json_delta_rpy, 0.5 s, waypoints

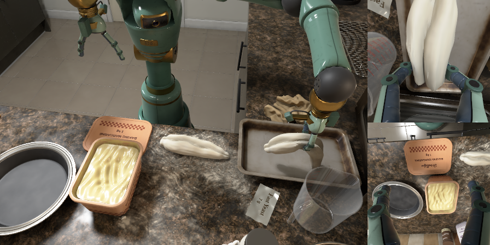R 341 -27 263, 0 0 -100, 0 100 0, 83, tips 0 -50 96, 0 49 97. L 400 459 112, 0 0 -100, -100 0 0, 20, tips 0 18 97, 0 -14 98. Camera 824 256 612, -66 -13 -74, -17 98 -2

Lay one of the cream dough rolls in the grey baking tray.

{"right": {"position": {"x": -0.2, "y": -0.8, "z": 0.1}, "rotation": {"roll": 0.0, "pitch": -0.1, "yaw": 0.0}}, "left": {"position": {"x": 1.6, "y": -0.2, "z": -56.2}, "rotation": {"roll": -0.3, "pitch": -0.1, "yaw": -0.3}, "grip": 0.06, "thumb": {"thumb_x": 0.0, "thumb_y": -2.5, "thumb_z": -0.5}, "index": {"index_x": 0.0, "index_y": 5.2, "index_z": -1.8}}}
